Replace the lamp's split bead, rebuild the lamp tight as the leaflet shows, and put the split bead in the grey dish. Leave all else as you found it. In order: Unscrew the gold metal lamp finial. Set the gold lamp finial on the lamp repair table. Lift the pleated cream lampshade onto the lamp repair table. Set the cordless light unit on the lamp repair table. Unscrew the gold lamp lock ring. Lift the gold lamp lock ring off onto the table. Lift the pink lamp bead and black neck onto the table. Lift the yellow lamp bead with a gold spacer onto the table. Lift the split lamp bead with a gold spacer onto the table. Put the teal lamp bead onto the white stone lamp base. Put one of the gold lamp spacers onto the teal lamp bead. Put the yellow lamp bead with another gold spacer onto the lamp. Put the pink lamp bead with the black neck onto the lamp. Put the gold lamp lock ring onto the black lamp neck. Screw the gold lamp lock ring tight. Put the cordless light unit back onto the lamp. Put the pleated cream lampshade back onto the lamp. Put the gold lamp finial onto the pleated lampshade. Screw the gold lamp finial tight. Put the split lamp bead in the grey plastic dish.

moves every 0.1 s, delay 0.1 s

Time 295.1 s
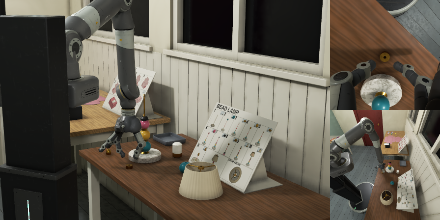C513 R461672771500600500409500541041t500466676i530624658m500531678r470623658e453506754

hold
hold
R499506500
R499513499
R500518499
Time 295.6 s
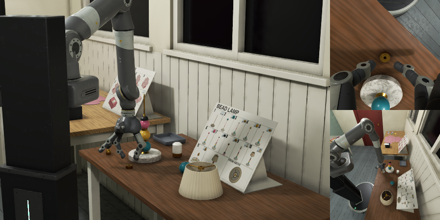C513 R461673772500600500409500541041t500466676i530625657m500531678r470625657e453507754

R500518500
R500515500
R500511500t500505500m500495500
R500505500t500512500m500488500
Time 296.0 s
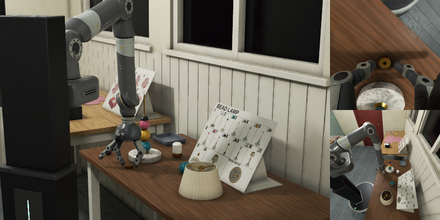C513 R461682771500600500409500541041t500466676i530625657m500531678r470625657e454515757

R500501500500499500500t500504499i500498501m500495499r500499501
Rt500503500i500499500m500497500r500500499
Rt500502499m500497499r500499500
Rt500507499i500498502m500491498r500497502
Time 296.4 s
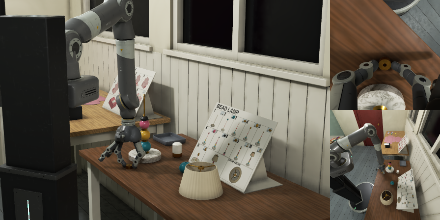C513 R461683772500600500409500540029t500472676i530623658m500525678r470624657e454516757

Rt500510497i500496503m500485495r500495504
Rt500511497i500493506m500485495r500493505
Ri500492506m500485495r500492506
R500499500i500492506r500492506
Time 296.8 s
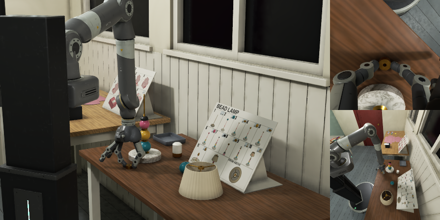C513 R461683772500600500409500540025t500474676i530620660m500522678r470619661e454516757

R500493500i500492505r500493505
R500485500500499500500i500492505r500492505
R501474502500496500500i500492505r500492505
R503464506500492500500
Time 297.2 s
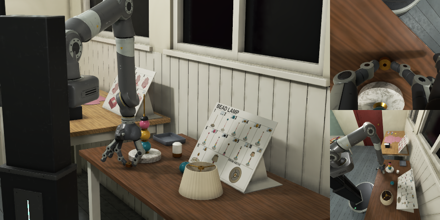C513 R461679772500600500408500540024t500475676i530610667m500522678r470610667e454513756

R505456510500488500500i500494504r500494504
R506452513499485501500i500494504r500494504
R508453514499484501500i500493504r500494504e499466478
R508456514500483500500i500493504r500493504e497470479
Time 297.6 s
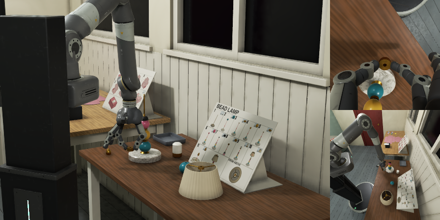C513 R463661776500600500403500523024t500475676i530603672m500522678r470603672e453497748

R507459514500482500500i500493503r500493503
R506460514499482500500
R507461513499483500500
R507462514500483500500
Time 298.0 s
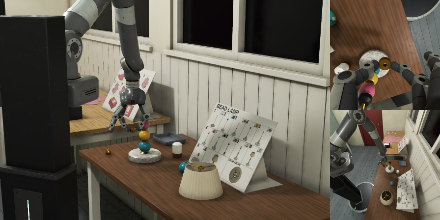C513 R466641782500600500400500495024t500475676i530595676m500522678r470595676e452484739

R507462514500482501500
R507461514500482501500
R508459515500483500500
R508458516500483500500
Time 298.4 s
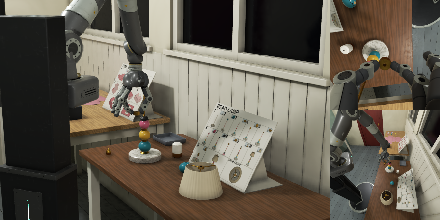C513 R469624788500600500405500467024t500475676i530594676m500522678r470594676e453477729

R508457518499483500500
R510460520499484500500
R511472522500488500500
R511486522500492500500
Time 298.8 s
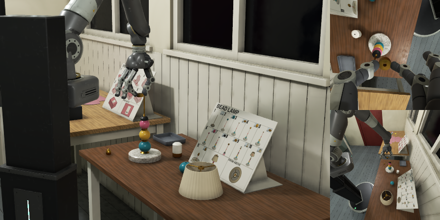C513 R473605796500600500417500444024t500475676i530594676m500522678r470594676e453472723

R508498518500495501500
R506505512500497500500
R503506505
hold
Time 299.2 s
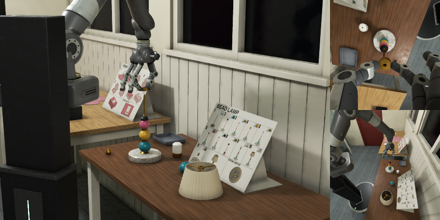C513 R477603804500600499423500436024t500475676i530594676m500522678r470594676e456476727

hold
hold
R500504500
R499507500
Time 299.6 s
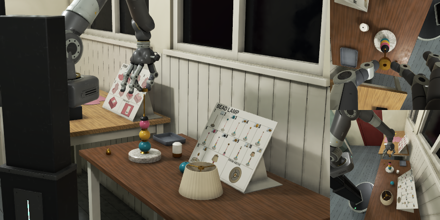C513 R477603804500600500423500436024t500475676i530594676m500522678r470594676e456476727

R499509499
R500509500
R500512500
R500517500
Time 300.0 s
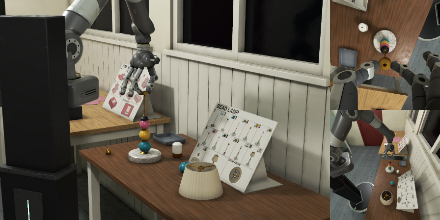C513 R477607804500600500423500436024t500475676i530594676m500522678r470594676e457478728

R500526500
R500532500
R500533500e504516514
R501530500
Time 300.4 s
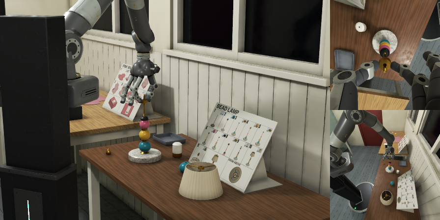C513 R477620804500600499423500436024t500475676i530594676m500522678r470594676e459485734

R500523500
R500516499
R500510499
R500507500
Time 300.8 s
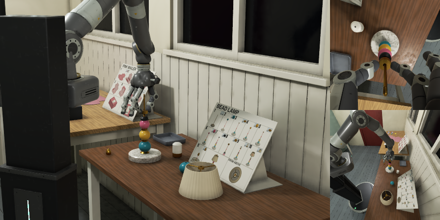C513 R477630804500600500423500436024t500475676i530594676m500522678r470594676e461490737

R500504500
hold
hold
R500501500500511500500
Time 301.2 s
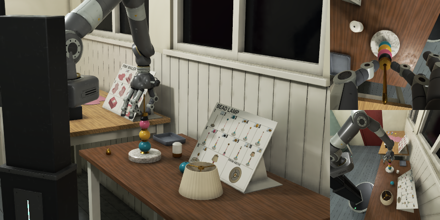C513 R477631804500600500423500436024t500475676i530594676m500523678r470594676e461490738

R500501500500525500500
R500501500500538500500
R500501500500549500500
R500501499500553500500
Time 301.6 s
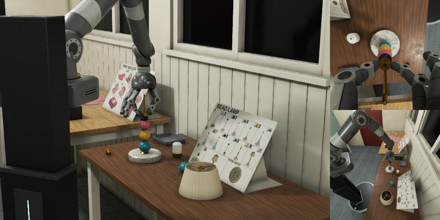C513 R477631804500600500403500477024t500475676i530594676m500523678r470594676e458490739

R499501499500554500500
R499501499500554500500e479499511
R499501499500553500500
R499501500500553500500
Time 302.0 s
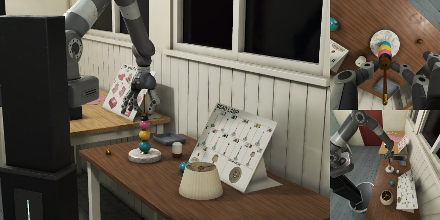C513 R477631804500600500424500564024t500475676i530594676m500523678r470594676e448488744

R499501500500554500500
R499501500500554500500
R499501500500553500500
R499501500500553500500
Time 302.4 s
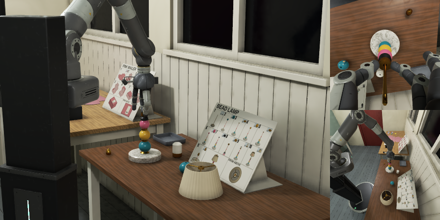C513 R478631804500600500486500599024t500475676i530594676m500523678r470594676e442489748

R498501500500554500500e477505512
R498501500500554500500
R498501500500553500500
R499501501500553500500
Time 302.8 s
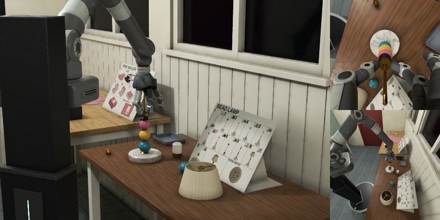C513 R478631804500600500564500576024t500475676i530594676m500523678r470594676e432490752

R499501501500553500500
R499500501501553500500
R499501501501553500500e476512511
R499500501500554500500
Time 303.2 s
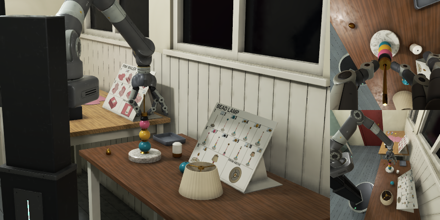C513 R477631803500600500600500504024t500475676i530594676m500523678r470594676e424494756

R499500501500553500500
R499501501500553500500
R500500501500553500500
R500500501500553500500
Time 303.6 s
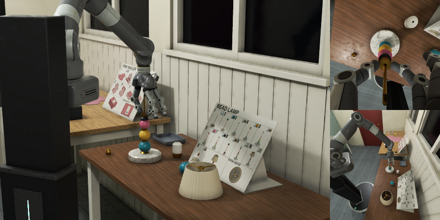C513 R477631804500600500569500428024t500475676i530594676m500523678r470594676e413500761

R500501501500553500500
R500500501500553500500
R500500500500553500500
R500501500500552500500
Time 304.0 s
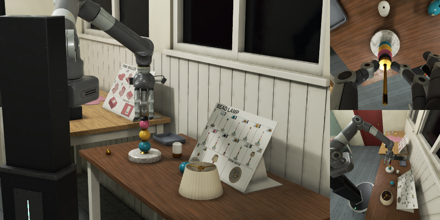C513 R477631804500600500493500400024t500475676i530594676m500523678r470594676e405508765

R500500500500553500500e481525507
R500500500500553500500
R500501500499551500500
R500500500500541500500
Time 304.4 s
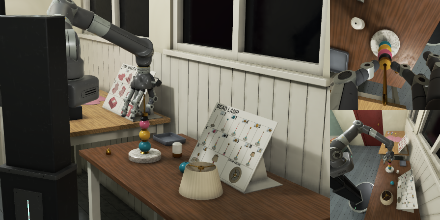C513 R477631804500600500422500437024t500475676i530594676m500523678r470594676e396518767

R500500500500529500500t500507498m500489497
R500500499500516500500t500502499m500496499
R500500499500505500500t500499500m500501500
Rt500498500m500502500
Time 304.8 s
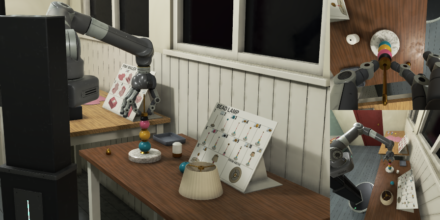C513 R477631804500600500404500471026t500474676i530594676m500523678r470594676e393524768

R500501500t500497500m500504500
Rt500496500m500504500
Rt500496500i500514493m500504500r500514493
Ri500520489r500520489
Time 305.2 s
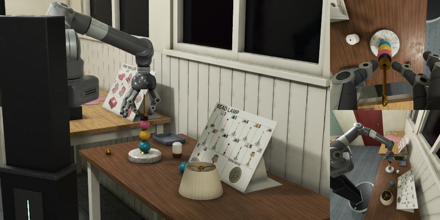C513 R477631804500600500404500471033t500471676i530594676m500527678r470594676e393524768

R500499500500498500500t500499500
R500499500500486500500i500518488r500518488
R500500500500472500500
R500500499500459500500i500509493r500509493
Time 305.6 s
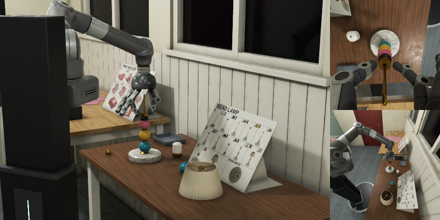C513 R477631804500600500410500456036t500469676i530618662m500529678r470618663e394523768

R500500499500451500500i500504497r500504497
R500499500500448500500
R500499501500447500500
R501499500500447500500e515481494
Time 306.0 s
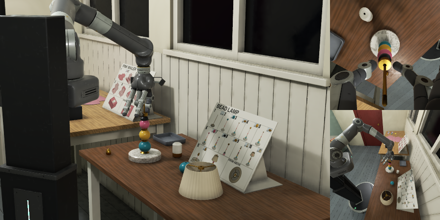C513 R477631804500600500465500406036t500469676i530624658m500529678r470624658e400514766

R500499500500447500500i500501499r500501499
R500500500500447500500
R500500500500448500500
R500499500500448500500
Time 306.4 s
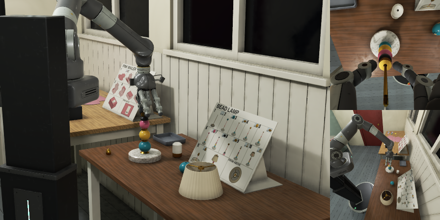C513 R477631804500600500547500412036t500469676i530625657m500529678r470625657e407505763

R500499500500447500500
R500500499500447500500
R500500499500447501500
R500499500500447501500
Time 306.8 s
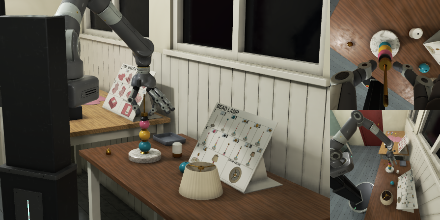C513 R477631804500600500597500475036t500469676i530625657m500529678r470625657e417497759

R500499500500448500500
R500500500500448500500e517492492
R500500500500447500500
R500500500500447500500
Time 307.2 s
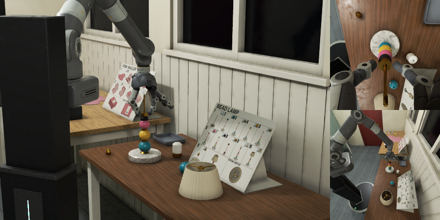C513 R477631804500600500583500555036t500469676i530625657m500529678r470625657e426493755

R500499499500448500500
R500499499500448500500
R500500500500447500500
R500500501499447500500
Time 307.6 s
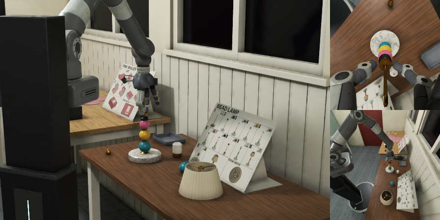C513 R477631804500600500515500599036t500469676i530625657m500529678r470625657e436489751

R501499500499448500500
R500500500500448501500
R500500500500448501500
R501500500500447500500e516500492
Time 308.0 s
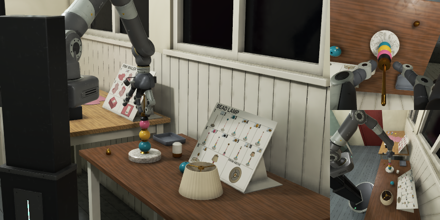C513 R477631804500600500429500571036t500469676i530625657m500529678r470625657e447488745

R500500500500447500500
R499500499500448500500
R500500499500448500500
R501500500500447500500
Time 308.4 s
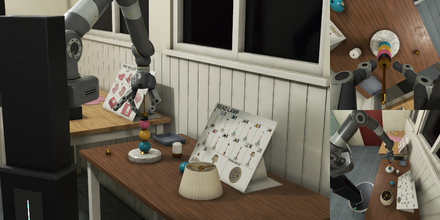C513 R477631804500600500400500495036t500469676i530625657m500529678r470625657e455489741

R500500500500449500500
R500500500500457501500
R500500500500467501500t500505500m500495500
R500500500500482500500t500506500
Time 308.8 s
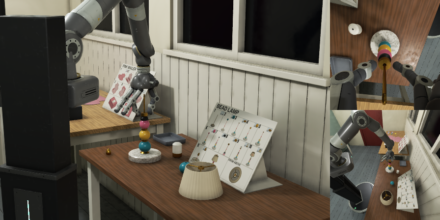C513 R477631804500600500422500437036t500469676i530625657m500529678r470625657e461490738

Rm500495500
Rt500506500m500494500
Rt500502499m500497499
R500500500t500505498i500496503m500492497r500497503
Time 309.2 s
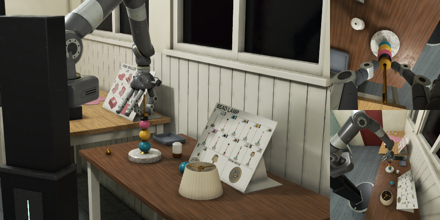C513 R477631804500600500428500430026t500474676i530625657m500524679r470625657e462491737

Rt500509497i500493506m500487495r500493506
R500500500500502500500t500510497i500493506m500485495
R500499500500512500500t500510497i500492506r500492506
R500499500500524500500i500492506r500492506
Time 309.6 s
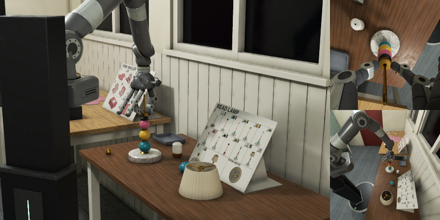C513 R477631804500600500423500436024t500475676i530617663m500523678r470618663e462490737

R500500500500537500500i500492506r500492506e485496508
R500499500500548500500t500510497i500492505r500492505
R500499500500553500500i500492505r500492505
R500500500500554500500i500492505r500492505
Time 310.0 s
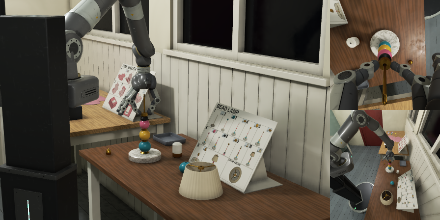C513 R477631804500600500400500500024t500475676i530607670m500522678r470608670e455489741

R500500499500553500500i500492505r500492505
R499499500500553500500i500492504r500492504
R499500500500553500500
R499500500500553500500
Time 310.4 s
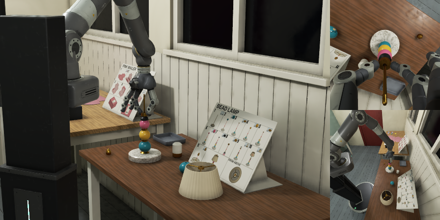C513 R477631804500600500426500567024t500475676i530599674m500522678r470600674e449488744

R499500499499553500500i500496501r500496502
R499500500500552500500e478502511
R499500500500552500500
R499500500500553500500
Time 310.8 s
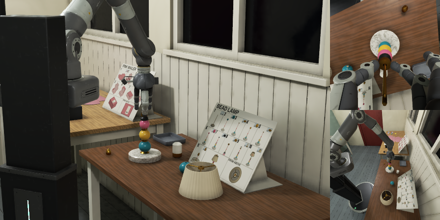C513 R478631804500600500500500600024t500475676i530594676m500522678r470595676e440489749

R499500500500553500500
R499500500500553500500
R498500500500553500500
R499500500500553500500
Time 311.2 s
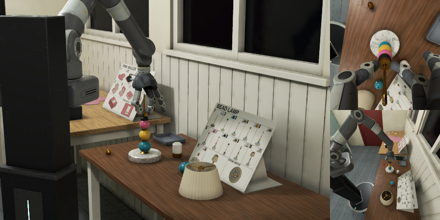C513 R477631804500600500581500559024t500475676i530594676m500523678r470595677e429492754

R499500500500553500500e476510511
R499500501500553500500
R499500501500553500500
R499500501500553500500
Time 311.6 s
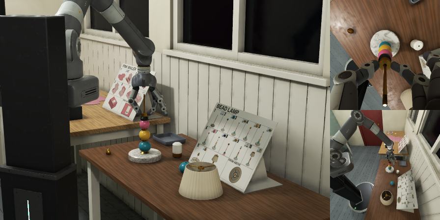C513 R477631804500600500598500480024t500475676i530594676m500523678r470595677e419496759

R499500501500553500500
R499500501500552500500
R500500500500552500500
R500500500500553500500
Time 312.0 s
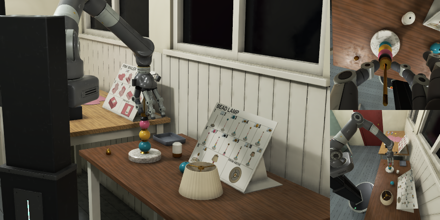C513 R477631804500600500560500420024t500476676i530594676m500523678r470595677e412501762

R500500500500553499500e477521508
R500500500500553499500
R500500500500553500500
R500500500500553501500
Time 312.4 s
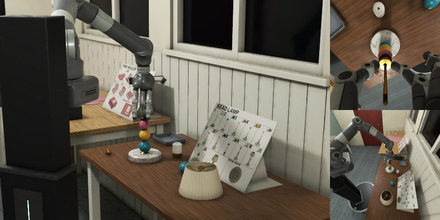C513 R477631804500600500470500405024t500476676i530594676m500523678r470595677e401512766

R500500500500553500500
R500500500500551500500
R500500500500541500500
R500500499500529500500t500507498m500488496
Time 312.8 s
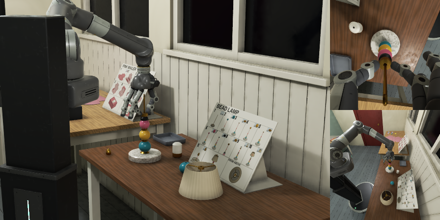C513 R477631804500600500416500445024t500475676i530594676m500523678r470595677e396519768

R499500499500516500500t500502499m500496499
Rt500499500m500501500e497506501
R500500500t500498500m500503500
Rt500497500m500504500
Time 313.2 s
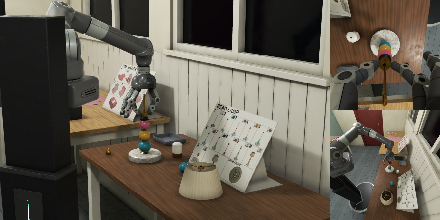C513 R477631804500600500407500464027t500473676i530594676m500524678r470595677e393523768

Rt500496500m500504500
Rt500496500i500513493m500504500r500515492
Ri500517491r500522487
R500500500500498500500i500522488r500522486
